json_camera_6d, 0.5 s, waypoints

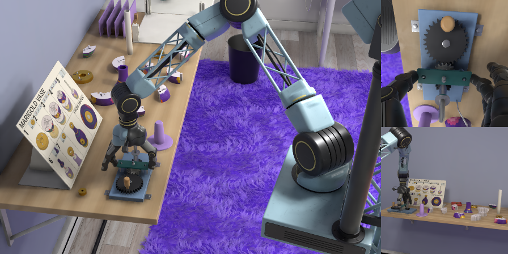R -203 126 2034, 2 78 62, -99 -7 11, 106, tips 0 -66 176, 30 96 176, 0 63 178, -30 96 176. Base. Camera 1388, 0 -80 -60
{"arm": {"position": [-0.203, 0.126, 2.034], "rotation": [-0.130, 0.617, -0.776, -0.991, -0.065, 0.115], "gripper": 0.106, "thumb": [0.000, -0.066, 0.176], "index": [0.030, 0.096, 0.176], "middle": [0.000, 0.063, 0.178], "ring": [-0.030, 0.096, 0.176]}, "base": [0.000, 0.000, 0.000]}

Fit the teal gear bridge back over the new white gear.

{"arm": {"position": [-0.203, 0.128, 2.036], "rotation": [-0.130, 0.617, -0.776, -0.991, -0.066, 0.114], "gripper": 0.110, "thumb": [0.000, -0.069, 0.176], "index": [0.030, 0.095, 0.176], "middle": [0.000, 0.065, 0.178], "ring": [-0.030, 0.095, 0.176]}, "base": [0.000, 0.000, 0.000]}
